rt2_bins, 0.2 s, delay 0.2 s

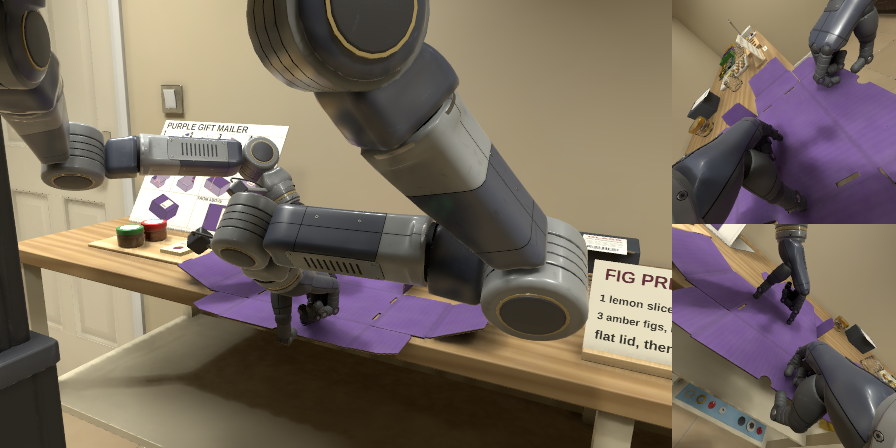R 330 -30 -2, 15 1 -99, 99 1 15, 12, tips 17 27 107, 18 65 107, 6 43 74, -10 40 66, -22 39 59. L 493 54 15, 0 -1 -100, -2 100 -1, 62, tips 15 7 124, 15 -97 126, 6 -43 74, -10 -40 66, -21 -39 60. Base. Camera -258 -387 329, 86 45 -23, 46 -89 2

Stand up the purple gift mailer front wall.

0 130 128 138 128 128 128 255 128 129 127 128 128 128 128 128 128 128 128 128 128 128 128 128 128 128 128 128 128 130 128 123 129 128 135 129 128 128 126 128 128 126 128 128 126 128 128 128
